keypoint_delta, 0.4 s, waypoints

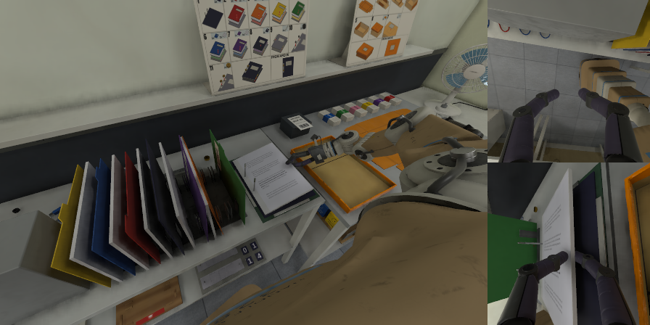R 195 561 535, -81 58 11, 59 78 21, 4, tips 0 -9 144, 0 12 148. L -508 257 -84, 0 100 0, 80 0 60, 30, tips 0 24 146, 0 -23 147. Base. Head -37 46. Camera 605, 0 72 69, 100 0 0

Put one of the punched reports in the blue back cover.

R506489503502508502528528512t500490501i500508498 L500500500504499503497499497i500500500 B500500500 E501500
